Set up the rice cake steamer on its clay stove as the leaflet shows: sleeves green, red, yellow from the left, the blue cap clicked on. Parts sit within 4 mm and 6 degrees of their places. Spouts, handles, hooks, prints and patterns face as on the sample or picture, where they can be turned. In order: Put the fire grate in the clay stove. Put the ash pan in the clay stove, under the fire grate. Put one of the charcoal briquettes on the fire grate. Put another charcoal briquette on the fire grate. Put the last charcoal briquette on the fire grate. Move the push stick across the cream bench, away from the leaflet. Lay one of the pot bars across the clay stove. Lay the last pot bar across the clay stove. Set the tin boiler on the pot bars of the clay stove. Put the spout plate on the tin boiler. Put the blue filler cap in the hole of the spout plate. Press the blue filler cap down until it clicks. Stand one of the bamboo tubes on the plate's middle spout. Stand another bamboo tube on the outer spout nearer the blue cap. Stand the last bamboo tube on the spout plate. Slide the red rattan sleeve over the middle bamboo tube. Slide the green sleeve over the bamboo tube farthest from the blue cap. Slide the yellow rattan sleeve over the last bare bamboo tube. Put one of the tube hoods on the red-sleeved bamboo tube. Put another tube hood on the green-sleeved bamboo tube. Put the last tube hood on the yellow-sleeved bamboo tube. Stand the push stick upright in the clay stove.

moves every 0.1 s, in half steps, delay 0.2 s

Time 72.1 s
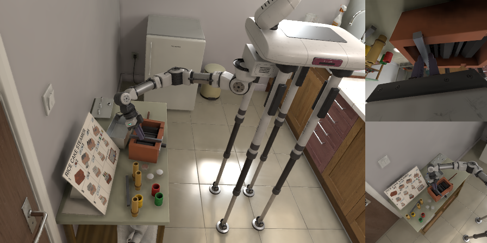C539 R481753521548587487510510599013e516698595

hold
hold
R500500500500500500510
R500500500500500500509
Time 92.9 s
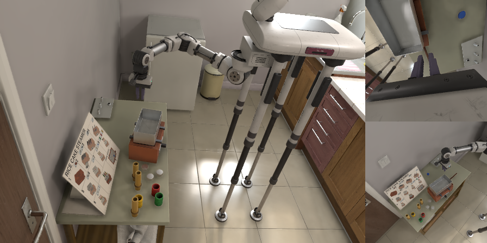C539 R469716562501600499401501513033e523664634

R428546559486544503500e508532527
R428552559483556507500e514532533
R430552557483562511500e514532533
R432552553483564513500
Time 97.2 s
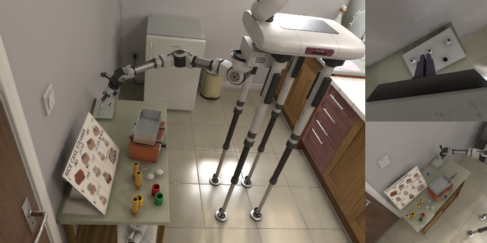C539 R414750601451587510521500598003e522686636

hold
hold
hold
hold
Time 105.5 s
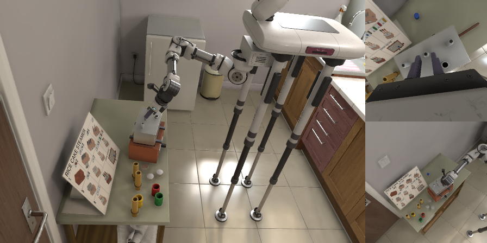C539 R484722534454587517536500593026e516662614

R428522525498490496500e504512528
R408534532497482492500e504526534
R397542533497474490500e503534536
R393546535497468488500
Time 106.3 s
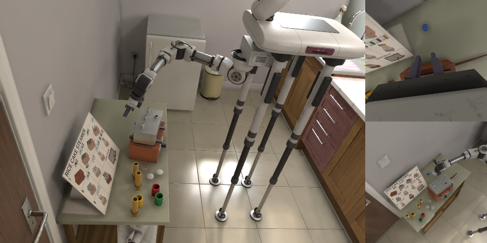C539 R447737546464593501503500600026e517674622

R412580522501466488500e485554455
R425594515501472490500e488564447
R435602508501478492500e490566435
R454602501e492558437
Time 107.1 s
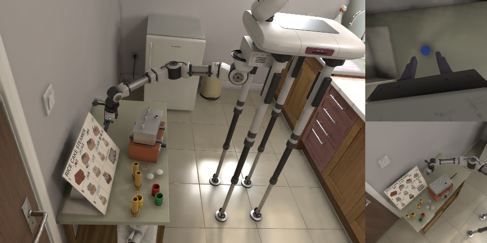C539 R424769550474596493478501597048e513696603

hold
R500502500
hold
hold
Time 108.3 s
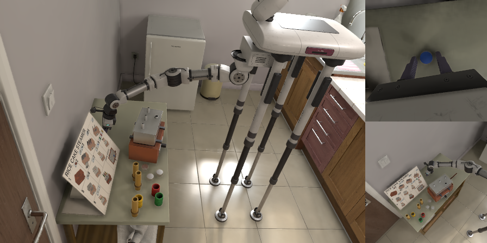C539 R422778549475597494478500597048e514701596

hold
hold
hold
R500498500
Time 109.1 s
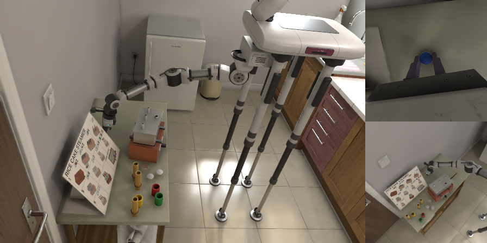C539 R423775549475597494478500597030e514700598

R556400500500500494500
R572394497501500492500
R585392494501500490500
R593396490503498488500
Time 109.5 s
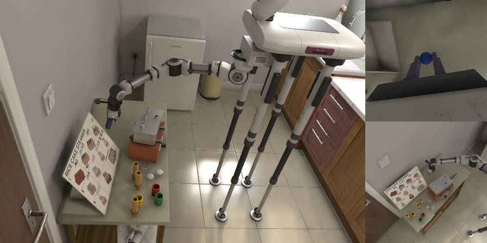C539 R433756549477597495478500597030e514689612

R601402489503498488500
R605408487503500488500e513432537
R607412485503500488500e514428529
R609412484503500488500e514438523
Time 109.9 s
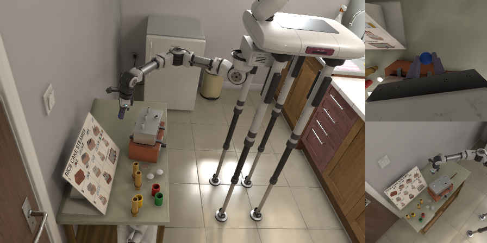C539 R456734547484599496477500597030e517677623

R613418484503500488500e515452521
R613424484503500488500e515456519
R611444484501500490500e513466517
R605470483501500492500e509480513
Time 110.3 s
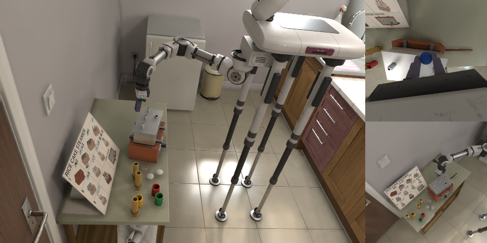C539 R479718544491600498477500597030e520666627

R583512488e503500508
R555544492500500496500e500514506
R526554494e496524502
R510542497
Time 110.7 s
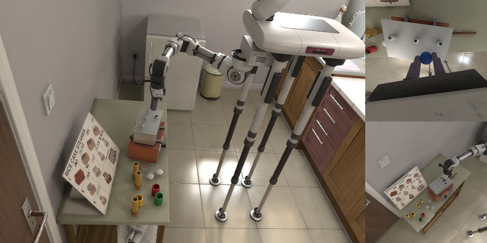C539 R494722542494600499477500597030e521664630

R502522498
hold
R500500500
hold
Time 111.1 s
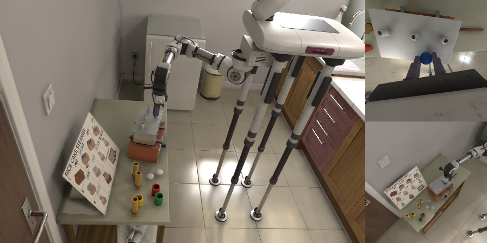C539 R495726541494600498477500597030e520667630

hold
R500506500
R502510502
R502514502502500498500
R502512502
R504508500
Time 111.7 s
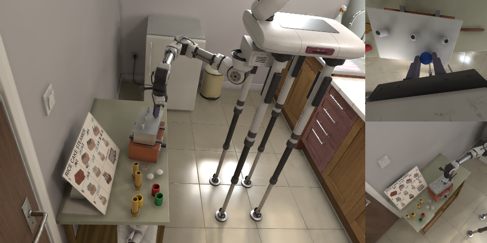C539 R495728542495600499477500597030e520668630

R508504503
R506502502498500504500
R502504500497500508500
R500506498495500516500
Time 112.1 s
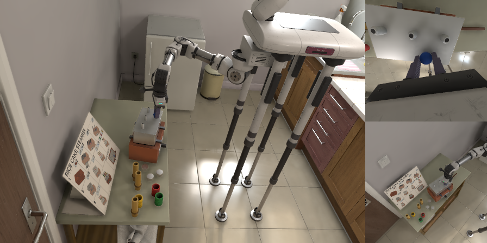C539 R496729542493600498477500597030e520669630

R500506500494498524500
R500508500494498526500
R500510500494500522500e509492517
hold
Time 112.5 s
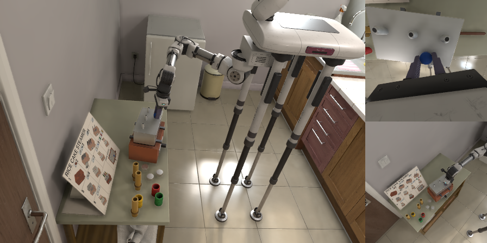C539 R496730542480598496476500597030e522668634

hold
R498504500500500500500
hold
hold
R500504500500500500510
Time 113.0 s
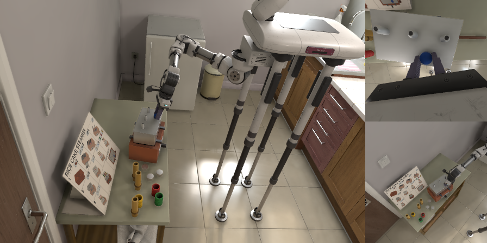C539 R495731542474596494477500597030e523667635

hold
hold
hold
R500498500
R502494500
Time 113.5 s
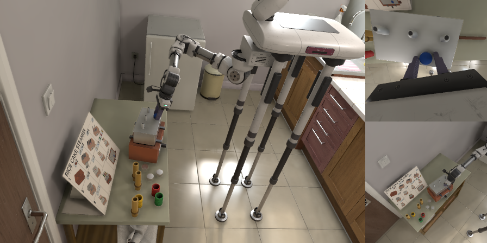C539 R495731542474596494477500597040e523668635

R500492500502500496500
R500488500505500484500
R500482500506500472500
R500484500508500467500
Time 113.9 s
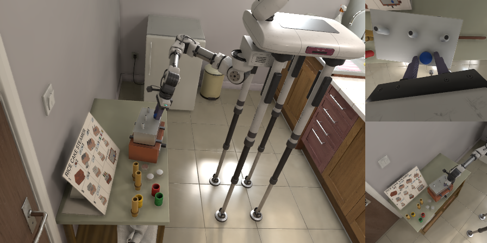C539 R496730542476597495477500597040e522667634

R500488500508500467500
R500496500506500478500
hold
R502500500
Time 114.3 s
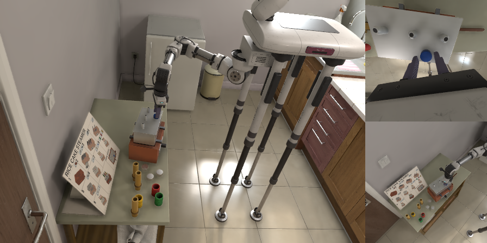C539 R496727542500600500477500597040e520669629

R502500500500500500469
R500500500
hold
hold
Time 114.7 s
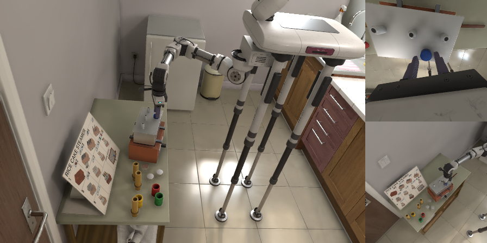C539 R496727542500600500477500597030e520669629

hold
hold
hold
R500508500
R500516500e500500500
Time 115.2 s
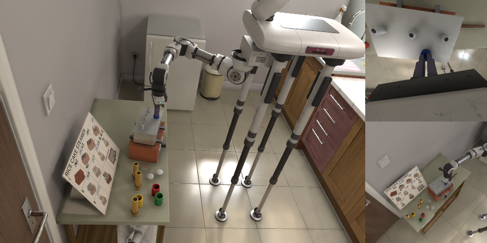C539 R496727542500600500477500597007e520669629

R500520500
R500522500
R500528500
R500534500
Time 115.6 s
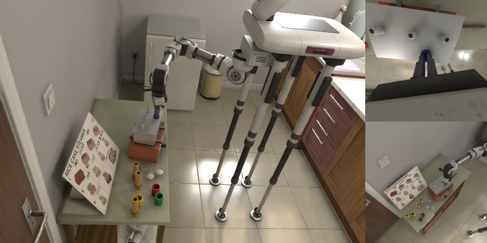C539 R496728542499600500477500597007e520669629

hold
hold
R500526500
R500516500
R500506500
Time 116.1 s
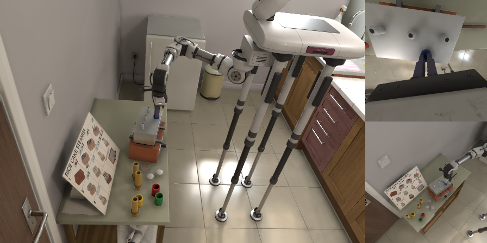C539 R496728542499600500477500597007e520669629

R500496500
R500494500
R500494500500500500533
hold
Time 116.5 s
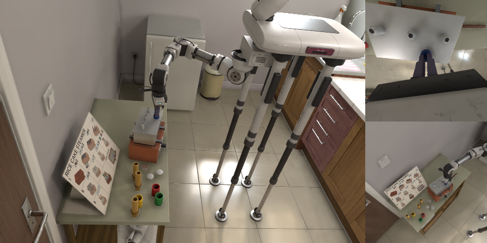C539 R496728542500600500477500597007e520669629

hold
hold
hold
hold
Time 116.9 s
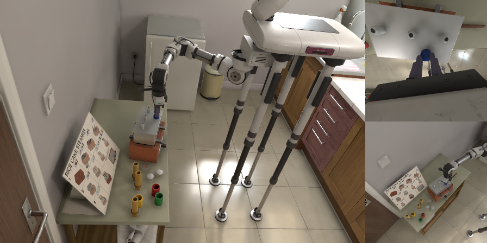C539 R496727542500600500477500597035e520669629

R500502500
R500510500
R500518500
R500518500
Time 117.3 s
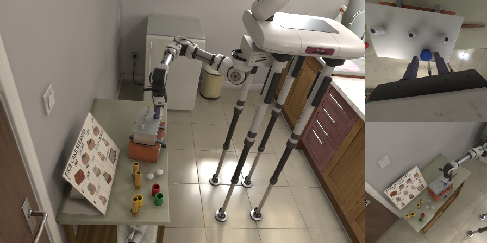C539 R496728542500600500477500597040e520669629

R500514500
hold
hold
hold
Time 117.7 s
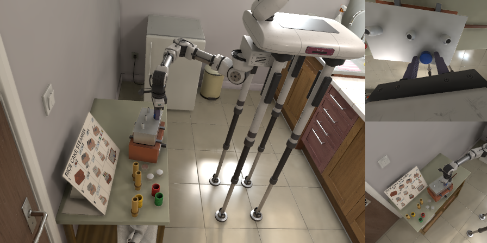C539 R496731542500600500477500597040e519671629

R500500500500500500482
hold
hold
hold
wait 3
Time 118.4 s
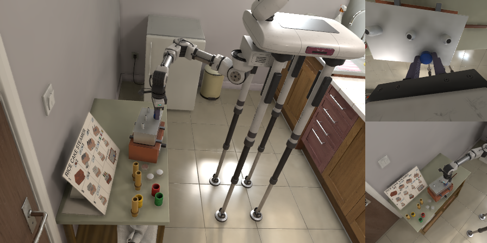C539 R496731542500600500477500597030e520671629

R500496500
R500494500500500500490
hold
hold
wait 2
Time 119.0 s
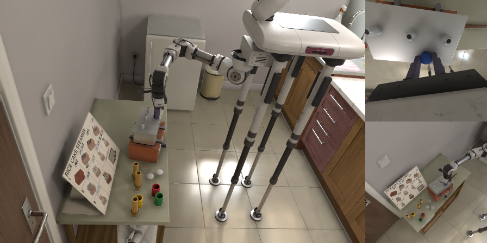C539 R496730542500600500477500597030e519670629

hold
R500500500e502492502
R500504500
hold
R500502500500500500510
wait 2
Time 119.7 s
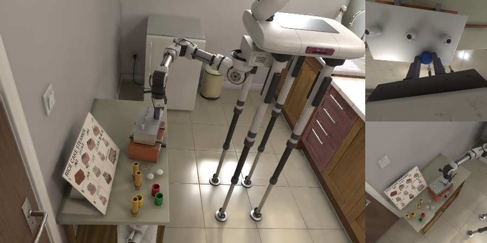C539 R496731542500600500477500597030e520670629

hold
R500498500
R500486500
R500470498
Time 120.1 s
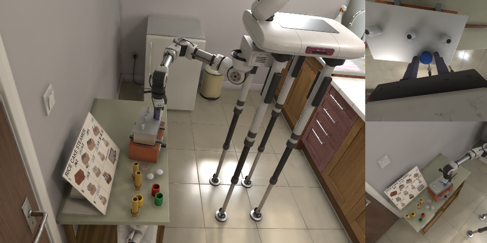C539 R496731542500600500477500597040e520670629

R501454488500498500500
R504450470500494500500
R509468434500484500500e482484441
R509492402500474502505e474494412
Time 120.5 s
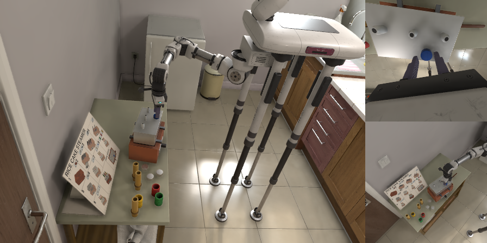C539 R496724540500600500476500597040e519667626

R508512384500462500500e471508392
R502522380500452500500e476518386
R490528379500448500500e484520383
R478530380498446502500
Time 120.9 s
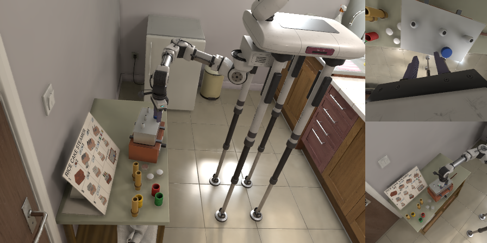C539 R497723517500600500452500588045e514667606

R464532383498448502500
R452534386500450502500
R443544392500454500500e519532371
R439554401498458500500e529532378
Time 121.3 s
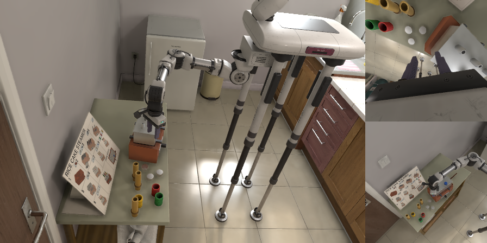C539 R492729496500600500426500568045e513673581

R443566422498468502500
R452572443500480504500
R468560468500490502500
R483544487
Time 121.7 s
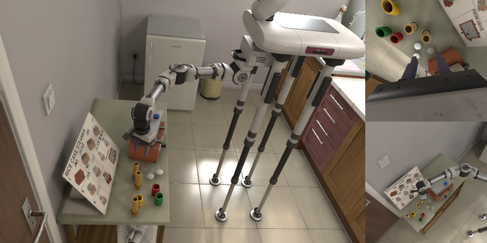C539 R480742476501600500411501545045e520681557

R492524499
hold
hold
hold
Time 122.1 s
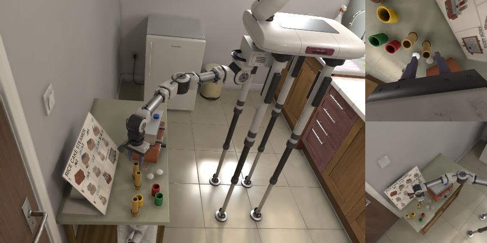C539 R478748475500600500410501543045e522685554

R498508502498500502500
R498520502
R500536502
R500546500
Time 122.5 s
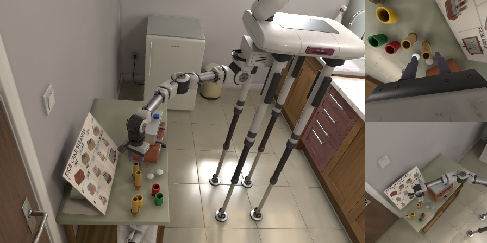C539 R478749475499600499410500543045e521685555

R500542500
R500530500500500500479
R500516500
hold
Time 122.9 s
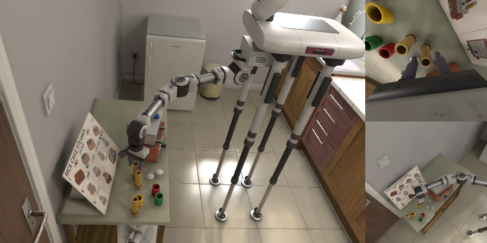C539 R478757475500600499410500543045e522690554

R500500500
hold
hold
R500498500
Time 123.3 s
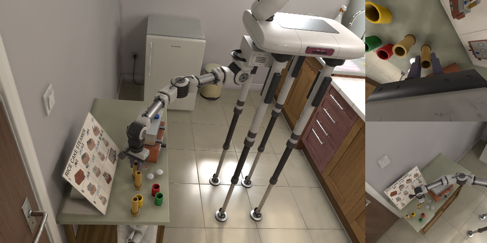C539 R478758475499600499410500543025e522690554

R500486500e498486500
R500468500e498476506
R500438500e495464508
R500414502e493456508
R500388506e493446510
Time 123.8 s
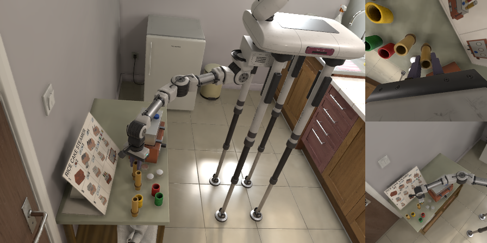C539 R478754475499600499410500543025e521686555

R501376512e495438518
R502372530e489432537
R504382552e484436559
R503392576
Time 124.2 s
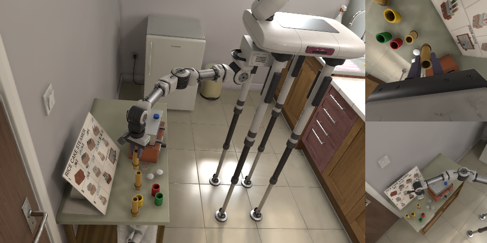C539 R478731477499600499410500543025e519674559

R506402591
R509416603
R508424611e488458607
R508434617502502498500e498458612
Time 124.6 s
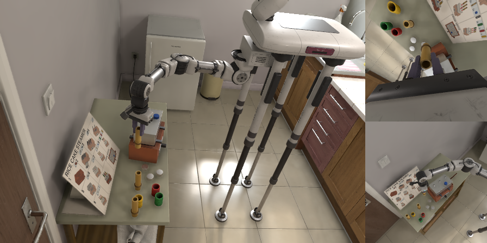C539 R480707495499600499410500543025e515663578

R508440619
R510452621
R508468617e514484609
R505500597
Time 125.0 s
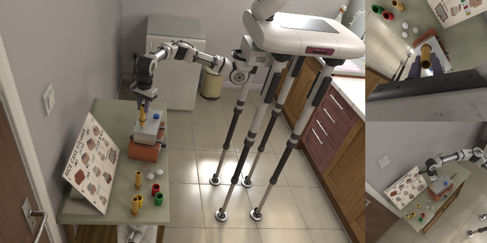C539 R481696516499600499410499544025e516656601

R505528569
R501542536
R499536514
R500520504
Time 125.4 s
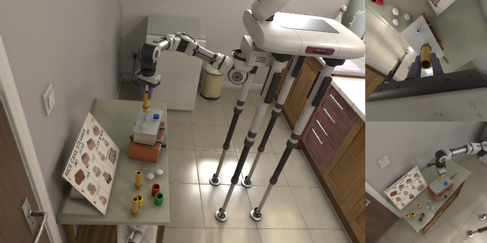C539 R483697534499600499410499544025e518658616

hold
R500500500
hold
hold
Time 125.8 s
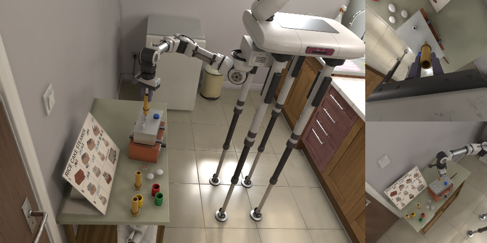C539 R483701535500600500410500544025e518660617

R500504498
R500508498
R500512498498500500500
R500514498
R500514500
R500516500
